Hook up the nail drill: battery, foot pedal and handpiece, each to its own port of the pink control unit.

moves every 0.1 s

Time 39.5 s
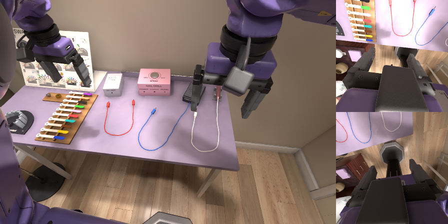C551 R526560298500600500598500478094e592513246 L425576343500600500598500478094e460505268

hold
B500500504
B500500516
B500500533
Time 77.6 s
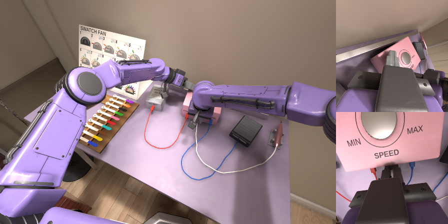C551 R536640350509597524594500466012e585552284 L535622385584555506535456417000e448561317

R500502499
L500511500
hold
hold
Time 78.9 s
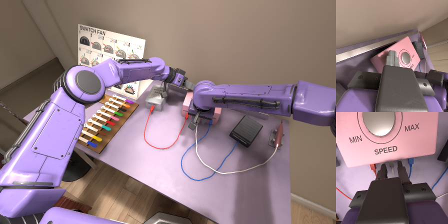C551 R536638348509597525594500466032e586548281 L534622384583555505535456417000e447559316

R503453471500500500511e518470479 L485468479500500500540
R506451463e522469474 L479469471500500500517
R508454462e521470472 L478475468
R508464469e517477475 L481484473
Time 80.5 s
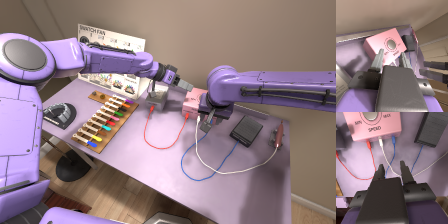C551 R539611328509596525594500466045e596532266 L524608370583556504534455417045e431539309

hold
hold
hold
hold
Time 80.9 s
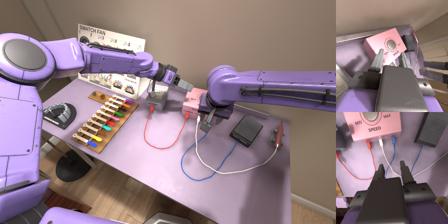C551 R539611329509596525594500466045e596532266 L524608370583556504534455417045e431539309

hold
hold
hold
hold
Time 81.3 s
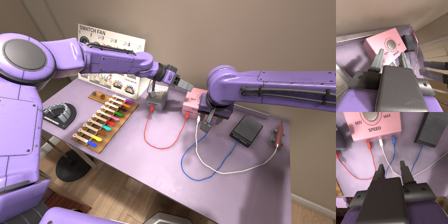C551 R539611329509596525594500466045e596532266 L524608370583556504534455417045e431539309

done
